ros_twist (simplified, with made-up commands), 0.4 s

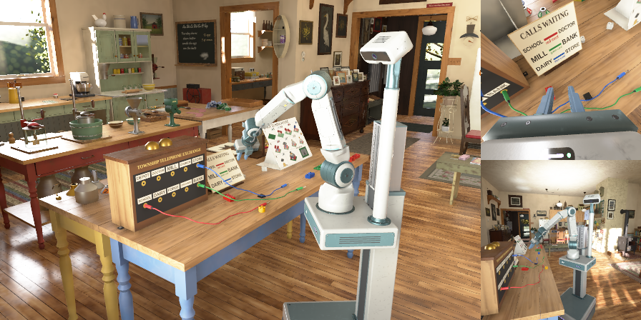R 453 -278 229, 21 -59 -78, -94 -34 1, 28. Base. Camera 516 1579 746, -3 -96 -27, -100 3 -1

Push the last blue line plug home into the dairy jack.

twist: {linear: {x: -0.177, y: -0.110, z: -0.067}, angular: {x: 0.03, y: 0.00, z: -0.69}}
gripper: {position: 0.028}
cmd_vel: {linear: {x: 0.000, y: 0.000}, angular: {z: 0.000}}
